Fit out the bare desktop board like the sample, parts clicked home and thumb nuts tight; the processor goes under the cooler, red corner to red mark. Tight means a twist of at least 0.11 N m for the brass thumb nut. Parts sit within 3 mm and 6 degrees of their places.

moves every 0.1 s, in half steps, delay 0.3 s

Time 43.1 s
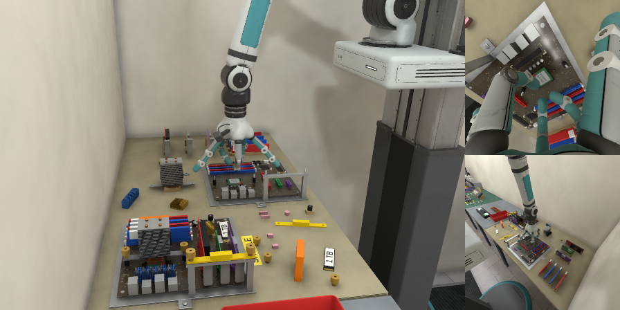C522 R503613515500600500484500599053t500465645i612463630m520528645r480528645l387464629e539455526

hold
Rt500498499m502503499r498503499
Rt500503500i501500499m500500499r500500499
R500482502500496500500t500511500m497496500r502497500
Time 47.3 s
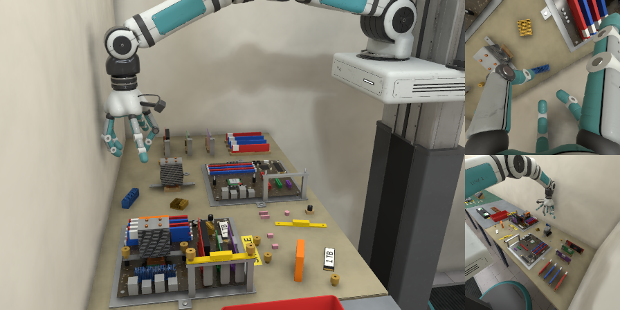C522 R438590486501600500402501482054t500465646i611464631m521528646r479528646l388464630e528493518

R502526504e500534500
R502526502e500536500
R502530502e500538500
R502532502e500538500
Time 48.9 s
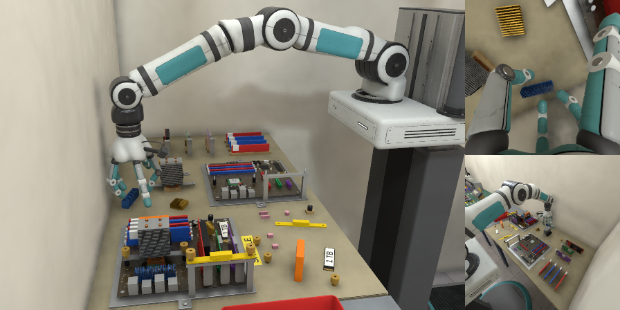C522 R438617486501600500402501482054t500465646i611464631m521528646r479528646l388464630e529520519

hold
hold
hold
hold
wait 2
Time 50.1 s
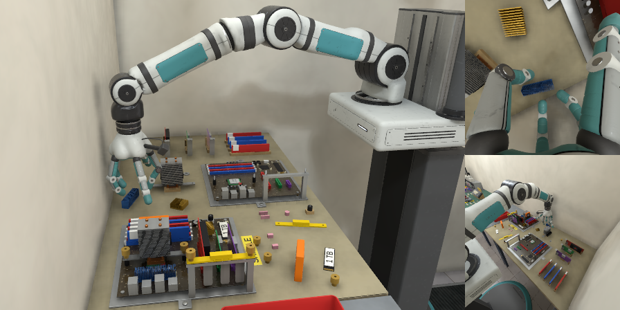C522 R439613487501600500402501480059t500462646i611464631m522530647r478530646l388464630e530516519

R539476515498482498500t500489500i502499498m507509500r493509500
R537484515500484498500t500489500m507509500r493509500
R530492511500488498500t500489500m507510500r493510500
R522496507500490498500t500492500i501500499
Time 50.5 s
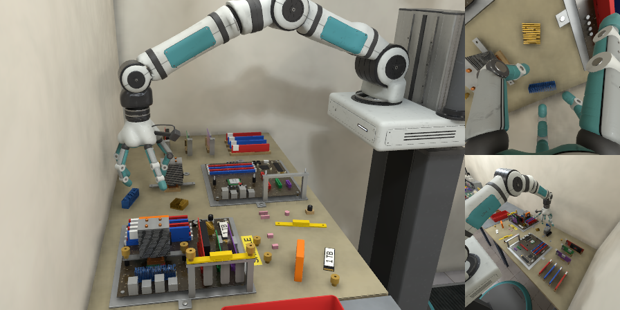C522 R446607489501600499406501467085t500449646i611464631m530541647r470541647l388464630e534504521

R506500502500490498500
R490504496500490498500
R484514495500490498500m501501500
R484522495500490500500
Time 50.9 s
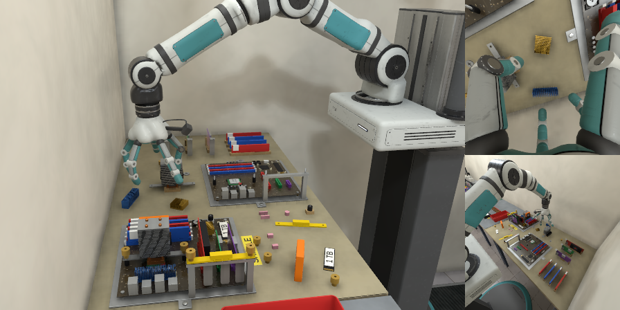C522 R450606490503600499409502459108t500438646i612464630m536550647r464550647l388464630e536501521

R486532495500490500500
R488536496498490500500
R494532498498494500500
R498522502
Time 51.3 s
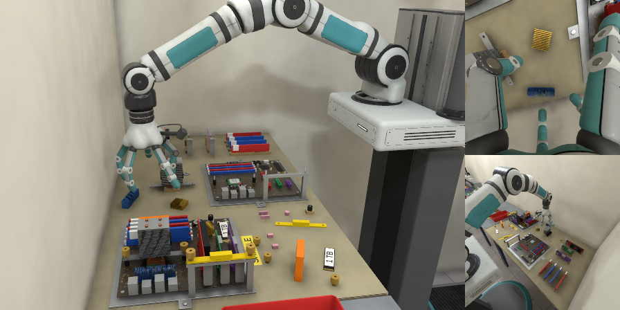C522 R447611488504600500412503452109t500437646i611464631m537551647r463550647l388464630e533508520

R502510502
hold
hold
hold
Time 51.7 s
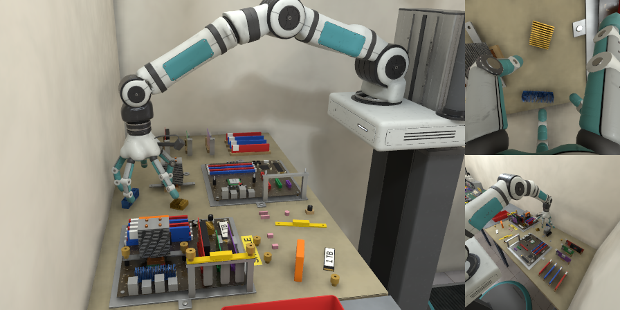C522 R445617488504600499414503449109t500437646i611464631m537551647r463550647l388464630e531512519

hold
R498504502
R494510502
R494516504
R494520504
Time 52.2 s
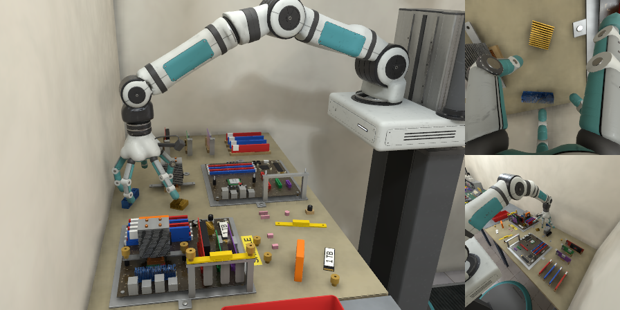C522 R445617488504600499414503450109t500437646i611464631m537551647r463550647l388464630e531513519

R496522504
R498520502500500500500
R500518502
R502516502
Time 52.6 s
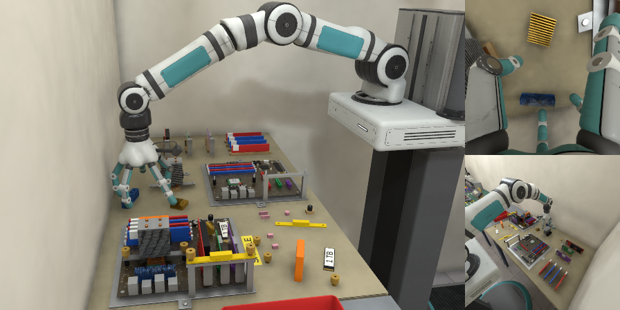C522 R444622488504600499414503450109t500437646i611464631m537551647r463550647l388464630e529517519

R502506502
R504500502
R512498500
R520498499
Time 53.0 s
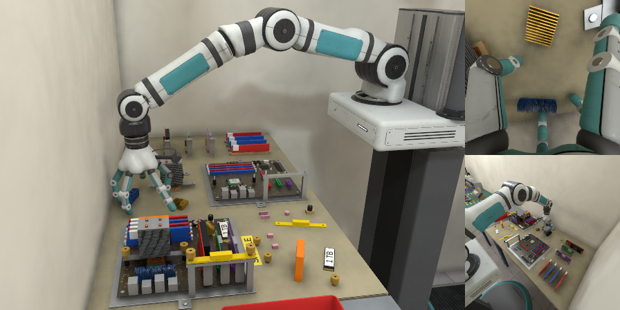C522 R444625488504600499414503450109t500437646i611464631m537551647r463550647l388464630e529519519

R524496499
R522498499
R514498499
hold
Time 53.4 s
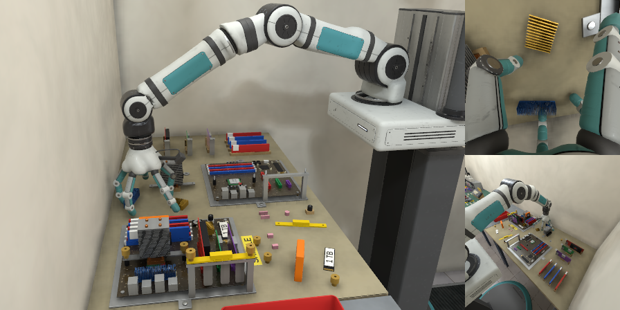C522 R447625488504600499414503450109t500437646i611464631m537551647r463551647l388464630e530516519

R496494502
R492492504
R496494504
hold
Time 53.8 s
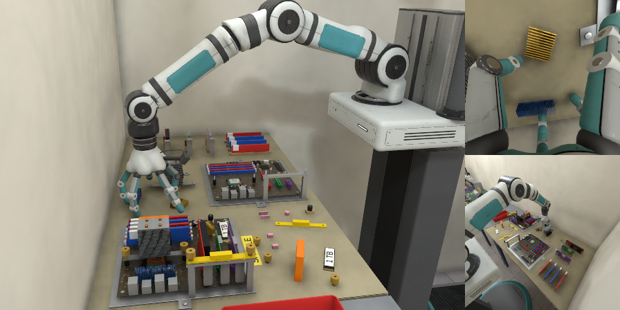C522 R448625487504600499414503450109t500437646i611464631m537551647r463551647l388464630e530514518

hold
R500488502
R500476502t500502500m499499500r501499500l499500499
R502468502t500506500m497496500r503496500
R502464502t500509500m495493500r505493500
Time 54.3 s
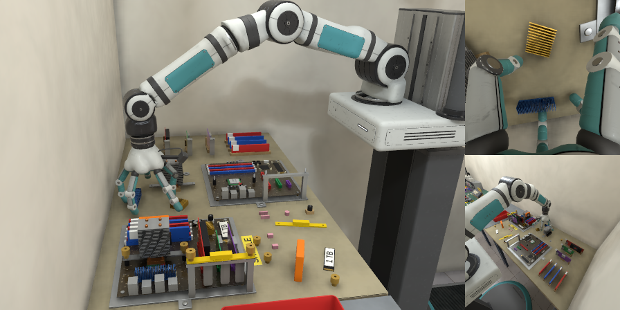C522 R447624487504600499414503450109t500437646i611464631m537551647r463551647l388464630e530514519

R504454504500502500500t500510500m494491500r506491500
R510446506500504500500t500511500m493491500r507491500
R516434509500508502500t500511500m493491500r507491500
R525428513500510502500t500511500m493491500r507491500
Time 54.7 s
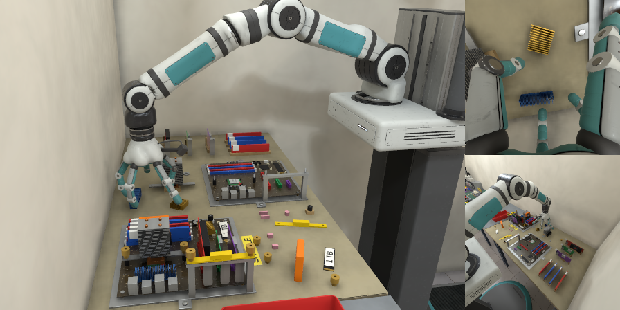C522 R447617487504600499414503450096t500445646i611464631m533546647r467546647l389464631e532510519

R529432519500510500500t500511500m493490500r507490500
R531442523500510500500t500511500m493490500r507490500
R527456525500510500500t500511500m493490500r507490500
R523470525502508500500t500511500m493491500r507490500
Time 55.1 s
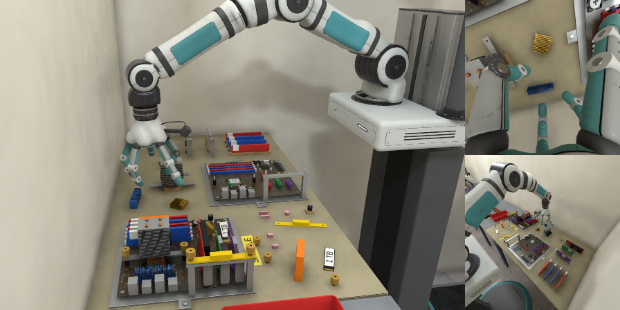C522 R451603489503600499411502455069t500459646i611464631m525535647r475535647l389464631e538497522

R523484521502508500500t500510500m493491500r507491500
R523492517500506500500t500505498i501500499m497495498r503496498l499499499
R516496511500506500500t500517491i499500501m490486492r510487492l501500501
R506498506500506500500t500502501i502499498m499498500r501498500l498499498
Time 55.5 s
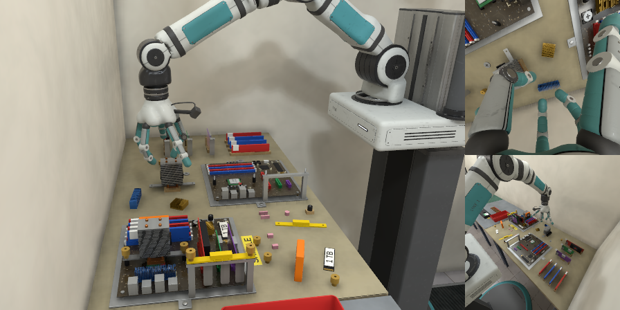C522 R457595494502600500408502462041t500473647i611464631m517524647r483523647l389464631e544489525

R492498500500506500500t500505498i501500499m496495498r503495498l499500499
R476500497500506502500t500514492i498501501m491488493r509488493l502501502
R460504496500508502500t500496502i501500499m502503502r498503502l499500499
R448510498500510500500t500501501i499500501m499499500r501499500l501500500
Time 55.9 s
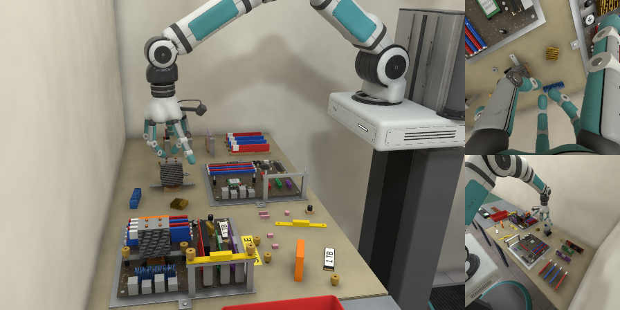C522 R459595496502600500406502466021t500483644i611464631m511515644r489515644l388464630e544488525

R442522498500512500500t500488507i503499497m506509505r494508505l498499498
R442536494500514502500l496499496
R448546492500512504500l496499496
R458552494500510504500
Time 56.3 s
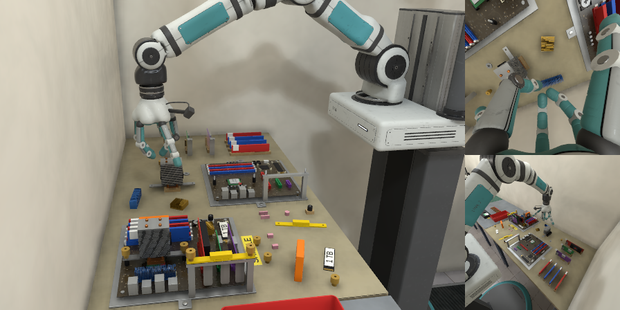C522 R449597495502600500404502473014t500486643i611464631m509512643r491513643l391465632e537498524

R472554495500508502500l497499497
R484550497498506502500l498499498
R492538500
R498526502l497499497
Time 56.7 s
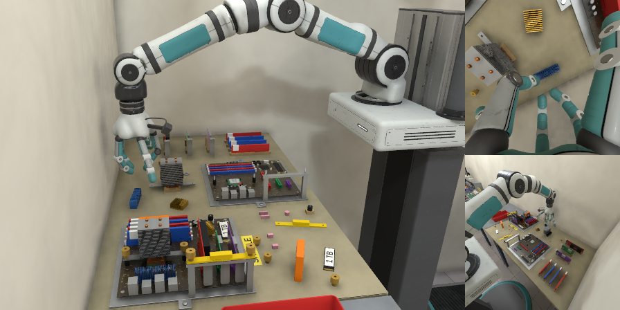C522 R438608493501600500402501481027t500478647i613463629m513518646r487517646l390464632e529514522

R502512502
Rl498499498
hold
R502498502
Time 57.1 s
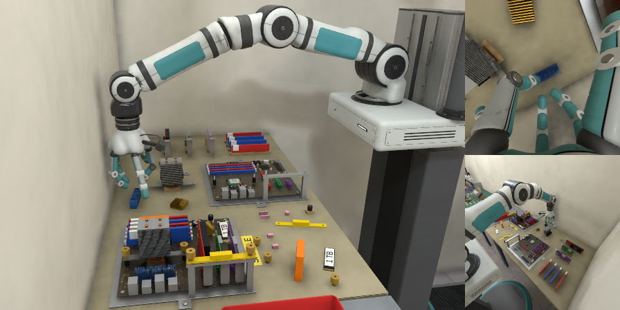C522 R436616493500600500401500483027t500478647i613463629m513518646r487517646l389464631e528518522

hold
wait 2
R504502496500508500500
R504508488500514500500
R503514486500514500500
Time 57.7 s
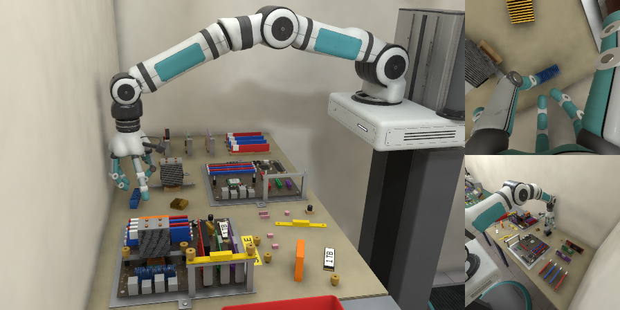C522 R436616492500600500401500483027t500478647i613463629m513518646r487517646l387463629e528518522

R504518490500512500500
R502518494500510500500
R502518496500506500500
R502516500
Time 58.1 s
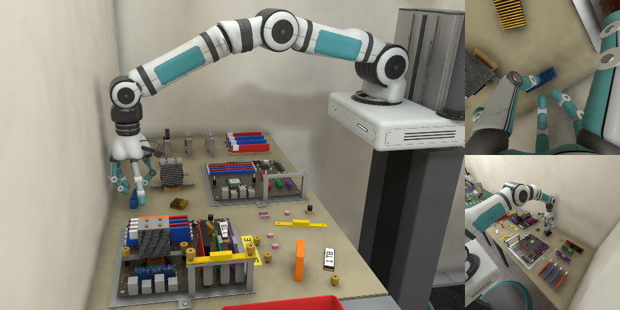C522 R436619490500600500400500492027t500478647i613463629m513518646r487517646l387463629e528521520

R502512502
R502504502
Rt500502500m499499501r501500501
Rt500505500m498497500r503497500
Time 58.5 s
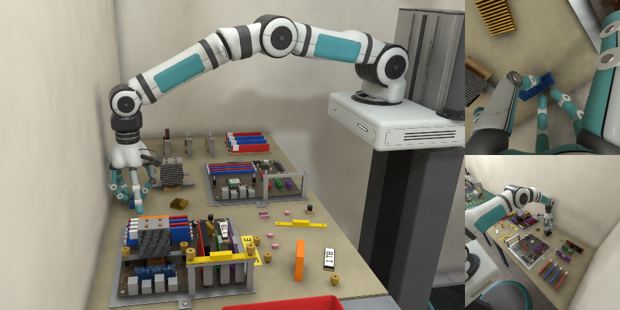C522 R437623489500600500400500496027t500478647i613463629m513518646r487517646l387463629e527524519

Rt500505500m497496500
Rt500505500m497495500r503496500
Rt500505500m497496500r503496500
Rt500502499m499499499r500499499
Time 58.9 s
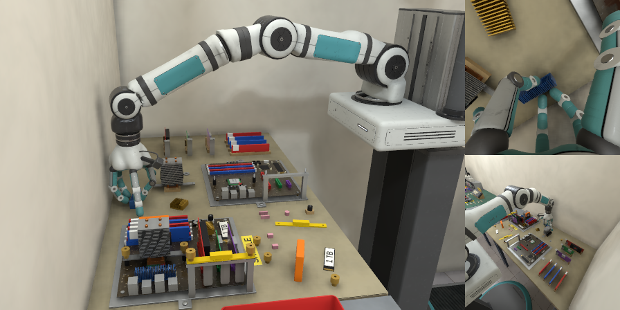C522 R437623489500600500400500496023t500481647i613463629m512516647r488516647l387463629e527524519

Rt500506496i498500502m497496497r502497497l501501501
Rt500510494i496501504m495493495r504494495l504502504
Rt500511493i494502505m495491494r505492495l507502506
Rt500510494i494502505l508502506
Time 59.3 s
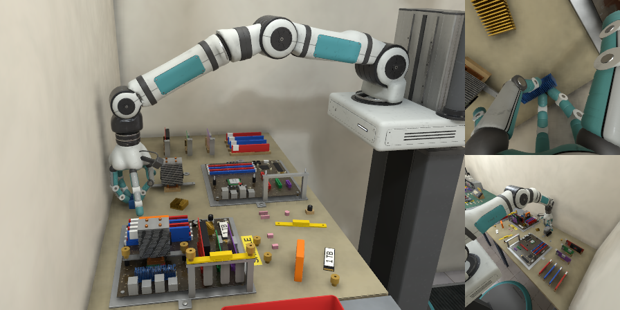C522 R437623489500600500400500496019t500483647i613463629m510515647r490515647l387463629e527524519

Ri494502505m495492495l507502506
Ri494502505m496492496l506502505
Ri494502504l506502504
Ri494502504l503501502
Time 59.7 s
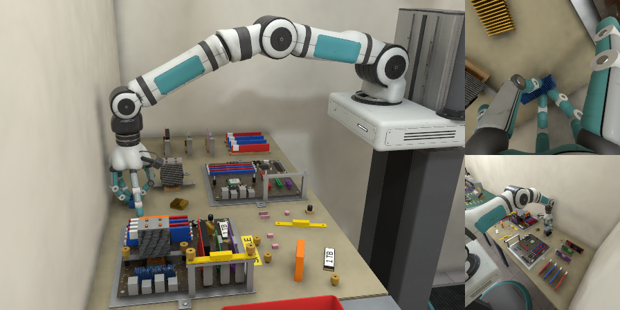C522 R437623489500600500400500496017t500485646i607465634m509514646r490514646l396466636e527524519

Ri494502504
R502494502i493502504
R502476502i493502504
R502452502i494502503
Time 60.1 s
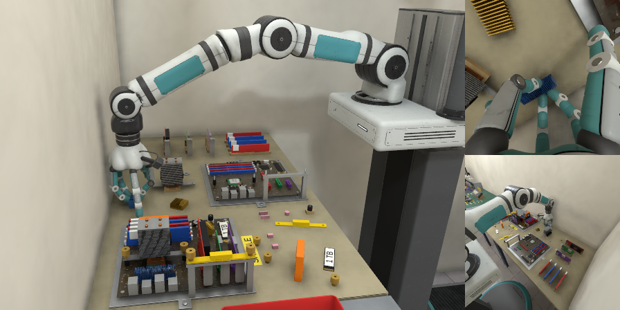C522 R437623489500600500400500496017t500485646i599468639m509514646r490514646l404469642e527524519

R508422504i495502503
R516404505
R528406507
R542426510500502500500
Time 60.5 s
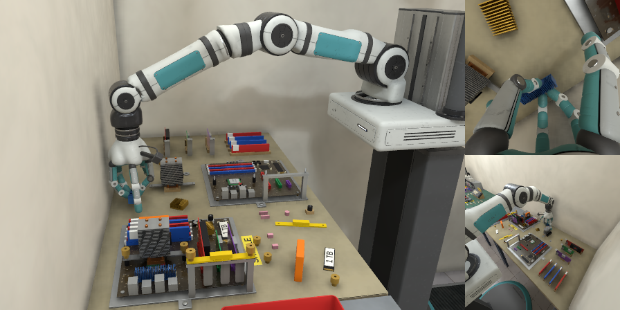C522 R437616489500600500400500496017t500485646i592470644m509514646r491514646l404469642e529518520

R563456516500510500500
R583482521500520498500
R601494524500540498500
R613498526500560500500
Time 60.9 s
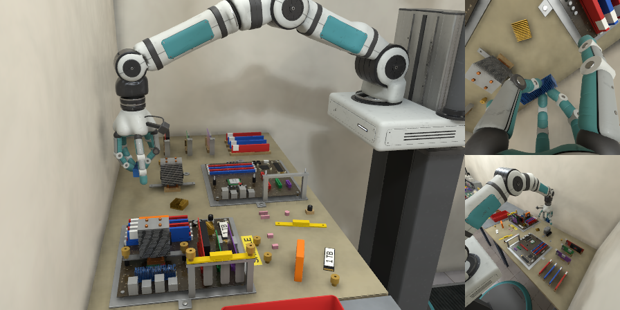C522 R444599490499600500400499497017t500485646i589471645m509514646r491514646l404469642e537499522

R619498527500574500500
R621498529500584498500
R621500529500590498500
R617502528500588498500
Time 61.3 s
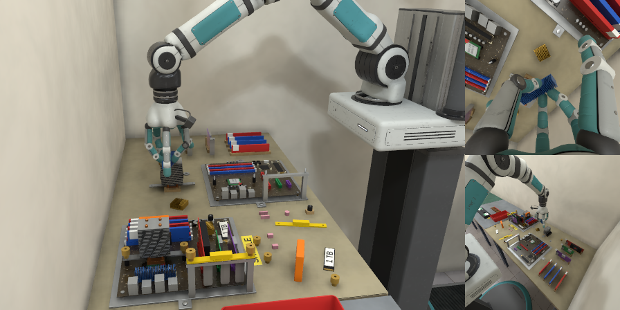C522 R467598495499600500406499533017t500485646i589471646m509514646r491514646l404469642e552480526

R597510522500574498500m497491495r503492496
R575522517500558498500
R551548514500548498500
R532570511500544498500
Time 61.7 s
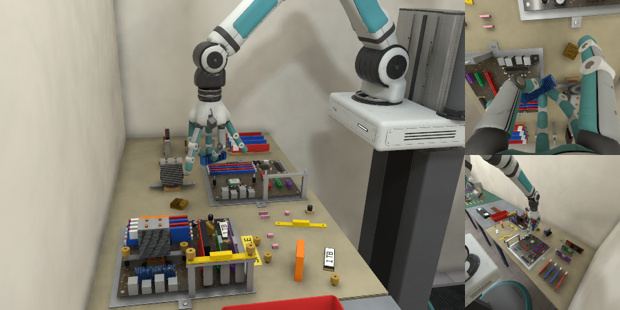C522 R492598501499600500445500584017t500485646i589471646m509514646r491514646l404469642e566469530

R518570505500532498500
R506554502500518500500
R502530502
hold
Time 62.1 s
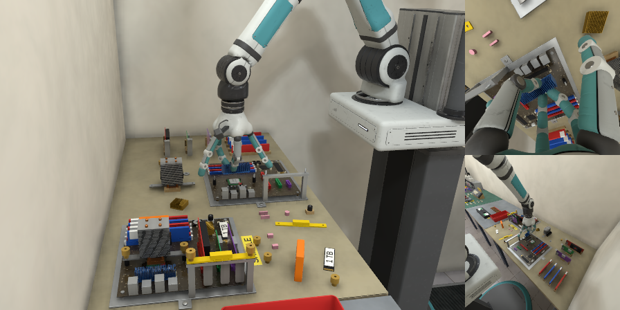C522 R502610503500600500479500598016t500484646i589471646m510513646r490513646l404469642e563471528

hold
hold
R502498502500502500500
hold
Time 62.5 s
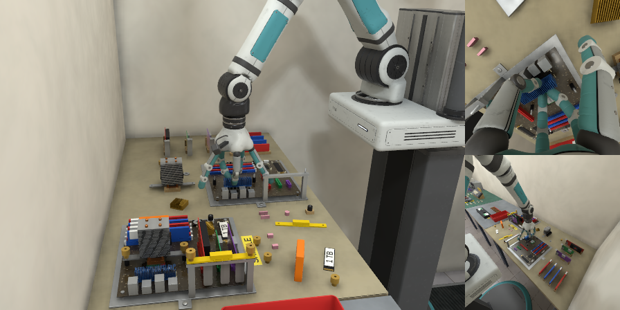C522 R502616503500600500484500599016t500484646i589471646m510513646r490513646l404469642e561473527

hold
R500498502500498500500
R500502502500498498500
R500508502
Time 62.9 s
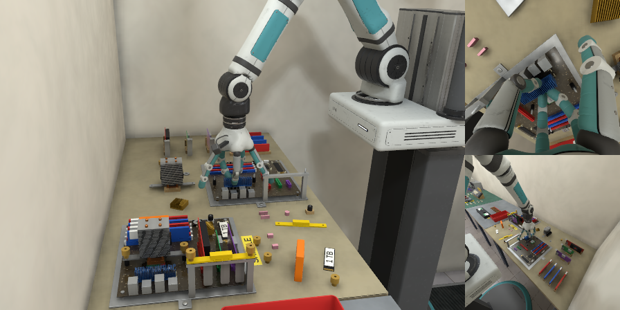C522 R503616503500600500485500599016t500484646i589471646m510513646r490513646l404469642e561473527

R500512502
R500512502
R502512502
R502506502
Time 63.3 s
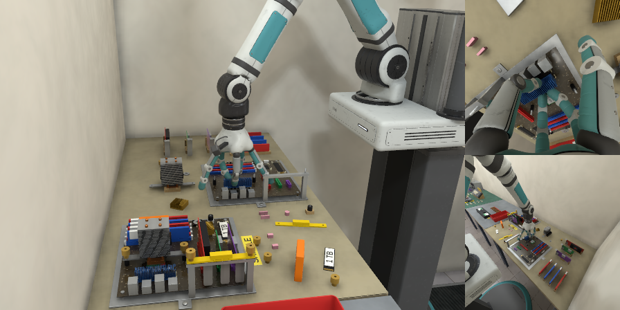C522 R502618503501600501484500599016t500484646i589471646m510513646r490513646l404469642e559474526

hold
hold
Rt500506497m499496498r501496498l498500499
Rt500501500m500499500r500499500l499500500
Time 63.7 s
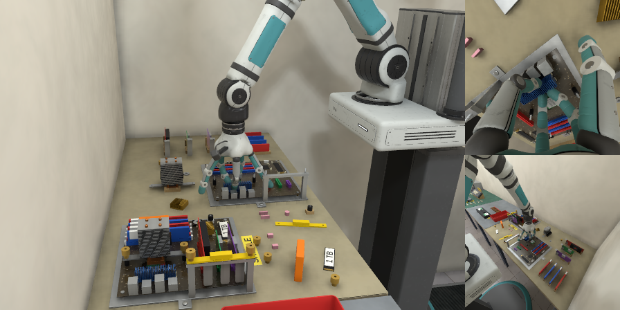C522 R502620503501600501484500599016t500484646i589471646m510513646r490513645l404469642e558475526

Rt500499500m500501500r500501500
Rm500501500r499501500
Rt500499499m501501499l501500500
Rt500498500i502499499r499501500l500499500
Rt500497500i503499498m502501500r498502500l498499499
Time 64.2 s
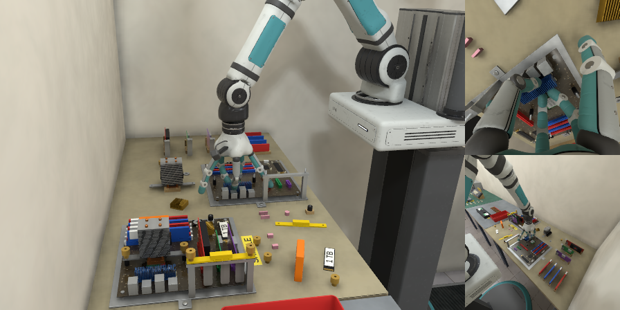C522 R502620503501600500484500599019t500483647i589471646m510515646r490515646l403469642e558475526

Rt500496500
R502494502r499500500
R502486502i501500500r500499500
R502478502
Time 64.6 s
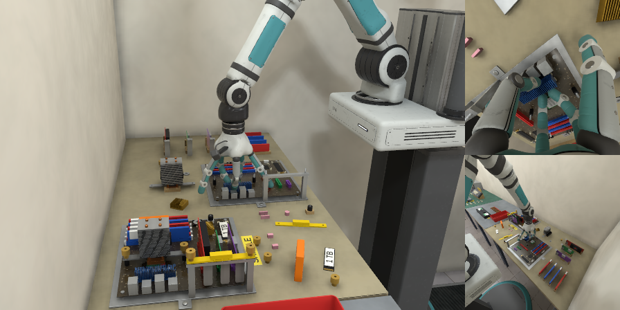C522 R502620503501600501484500599022t500481646i591470644m511516646r489516646l402468641e558475526

R502476502i509497495m500501500r500501500l493498495
R508482502t500501500i513496492l491497493
R518490503500500502500i515495489m501501501l493498495
R520496505i511496491r499501501l496499496
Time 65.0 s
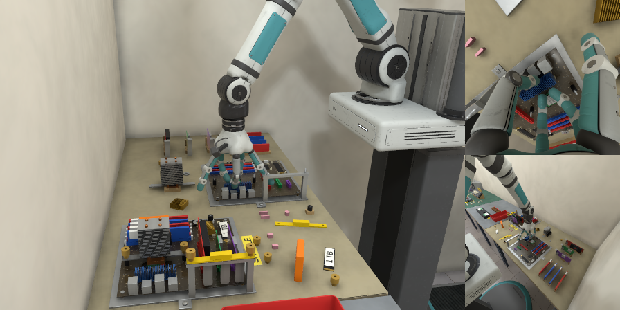C522 R502617503501600501484500599025t500478646i593470644m512516646r488516646l402468641e560473527

R510498504498500502500i507498494l496499496
Rl493498494
Rl493498494
Rt500502501i503499497m497497500r502497500
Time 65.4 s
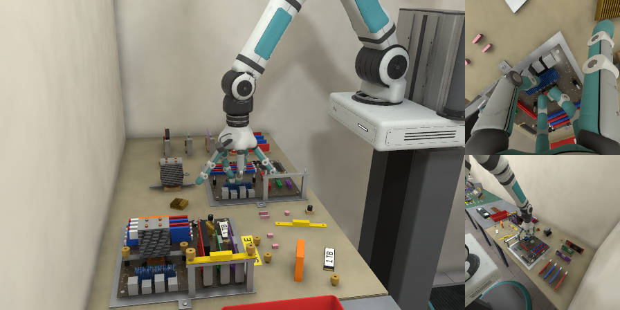C522 R505615503500600500484500599026t500479646i607465634m513517647r488517646l395466636e563471527

Rt500504501m496496500r503496500
Rt500505501m496495500r503495500
R502498502t500506500m497495500r504495500
Rt500506499m497495499r504495499
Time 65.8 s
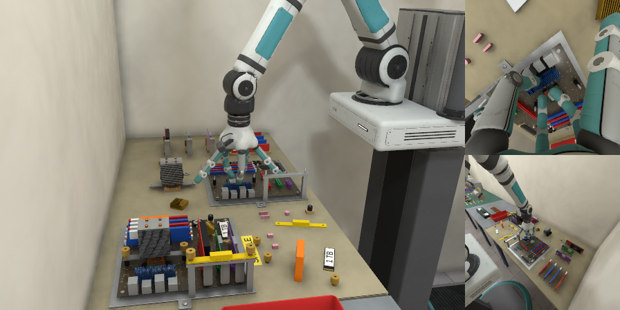C522 R505615503500600500484500599024t500480647i612464630m512516647r488516647l389464631e563472527

Rt500506499m496495499r504495499
Rt500505500m496495500r503495500
Rt500505500m497496500r503496500
Rt500505500m495494502r504495501
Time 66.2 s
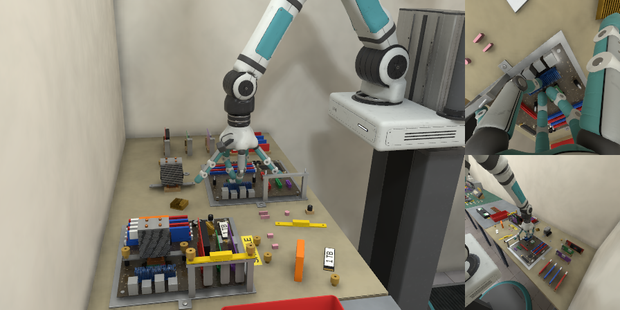C522 R505615503500600500484500599010t500487647i611464631m508510647r492511647l390464631e563471527

Rt500501499r505495501
R502502502t500511494i500499500m491489492r509490493l499500499
R502508502t500523483i498501502m482477481r516480481l501500501
R500512502t500528479i493502506m480476477r519479477l506502505
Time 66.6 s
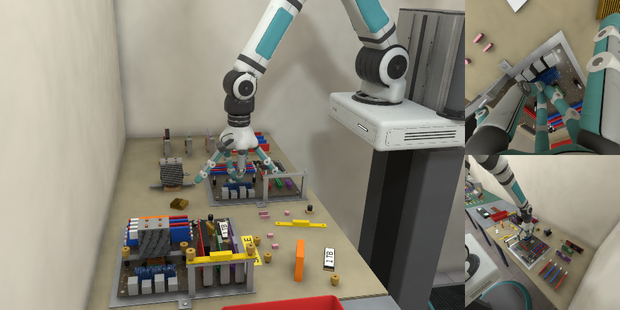C522 R505615503500600500484500599001t500493647i611464631m506507651r493507649l390464631e563471527

R500512502t500520485i492503506m483481483r515483483l509503507
R502516502t500512491i492502506m488486489r511488489
R502522500t500505496i494502505m492492494r508494493l506502504
R502524502t500499499i494502504m497498498r504499497l506502504
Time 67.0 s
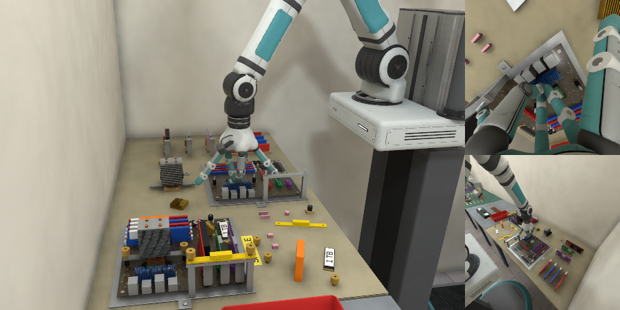C522 R505616503500600500484500599000t500497644i608465634m505504649r494505648l394465635e562472527

R504524502t500499500i494502504m498499499l505502503
R504524502t500499499i499500501m498500499r505499498l502501501
Ri501500499r505499498l499499499
Ri504499497l497499498
